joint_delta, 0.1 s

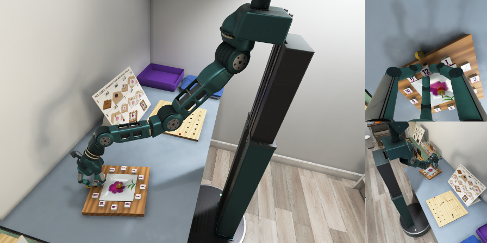R joints -34 38 51 9 -51 165, 543 330 57, 0 -1 -100, -70 -71 1, 21, tips 0 -19 152, 14 8 152, -17 10 152. Torso joints 718. Base. Camera 118 841 857, 12 -79 -60, -97 -21 9

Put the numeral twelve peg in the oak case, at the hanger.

R499503487502515498485t500510496i492494496m509491495 B500500500
